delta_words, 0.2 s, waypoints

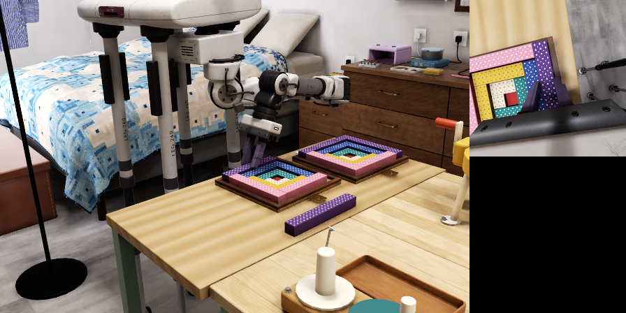R 21 487 1260, -32 90 -28, -66 -1 75, 29. Camera 1391, -1 35 94, 100 4 0

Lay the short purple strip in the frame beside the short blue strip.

R right 0 open 17
